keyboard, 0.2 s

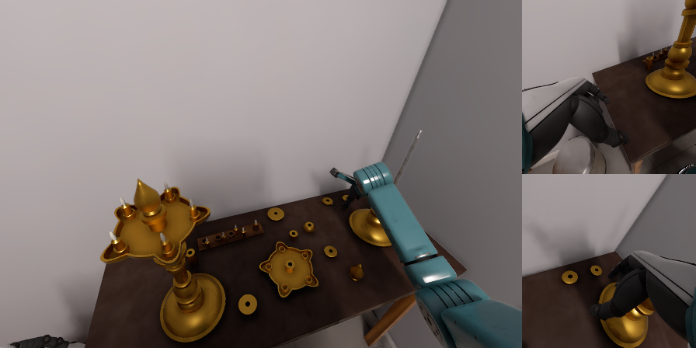R 299 520 522, -16 97 16, 71 0 71, 43, tips 15 7 124, 15 86 125, 6 44 74. L -377 525 90, 47 87 14, 28 0 -96, 48, tips 15 -4 125, 15 -90 126, 6 -44 74. Base. Head -18 38. Camera 607, 0 62 79, 100 0 0

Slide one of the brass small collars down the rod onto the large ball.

R> d14 f15 w38 k1 e1 l2
